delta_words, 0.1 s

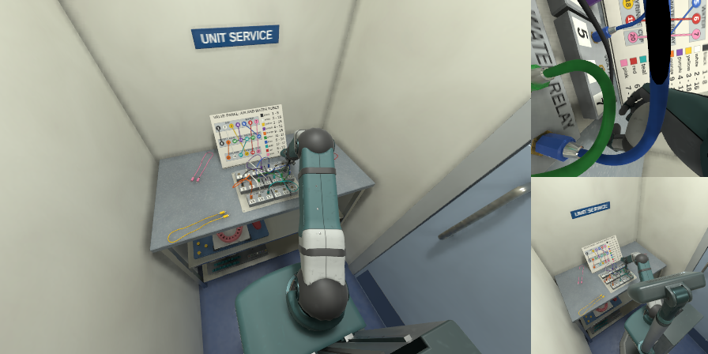R 149 709 793, 44 85 30, -57 0 82, 11, tips 18 28 106, 17 66 108, 6 44 74. Base. Head -19 47. Camera 740, 0 73 68, 100 0 0

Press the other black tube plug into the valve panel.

R left 3 down 18 tipaway 0 open 1t500499500i500500500m500500500 B500500500
